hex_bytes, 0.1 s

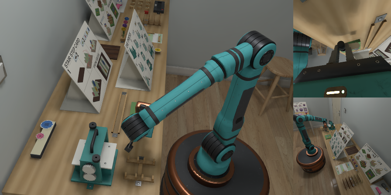R 58 925 826, 15 76 63, -97 0 23, 19. Camera 1783, 6 66 75, 100 -9 0

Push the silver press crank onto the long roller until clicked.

7E28458037697FA74FFFF
